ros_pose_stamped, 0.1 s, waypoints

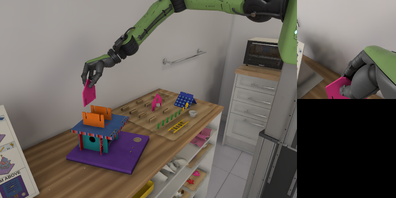R 505 -561 1157, 52 31 -80, 57 -82 5, 0, tips 15 39 124, 23 54 125, 7 53 125, -10 42 56. Base. Camera 809 196 1439, -57 -72 -39, -79 61 3
pose: {position: {x: 0.5047, y: -0.5613, z: 1.1574}, orientation: {x: -0.901, y: -0.294, z: -0.312, w: 0.072}}
gripper: {position: 0.0000}
thumb: {thumb_x: 0.0148, thumb_y: 0.0389, thumb_z: 0.1236}
index: {index_x: 0.0233, index_y: 0.0535, index_z: 0.1251}
middle: {middle_x: 0.0066, middle_y: 0.0534, middle_z: 0.1250}
ring: {ring_x: -0.0103, ring_y: 0.0421, ring_z: 0.0559}
base: {forward: 0.0000, left: 0.0000, turn_left: 0.000}

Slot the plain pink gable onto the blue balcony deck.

pose: {position: {x: 0.5063, y: -0.5617, z: 1.1417}, orientation: {x: -0.902, y: -0.293, z: -0.307, w: 0.074}}
thumb: {thumb_x: 0.0159, thumb_y: 0.0492, thumb_z: 0.1199}
index: {index_x: 0.0222, index_y: 0.0490, index_z: 0.1230}
middle: {middle_x: 0.0055, middle_y: 0.0479, middle_z: 0.1220}
ring: {ring_x: -0.0103, ring_y: 0.0421, ring_z: 0.0558}
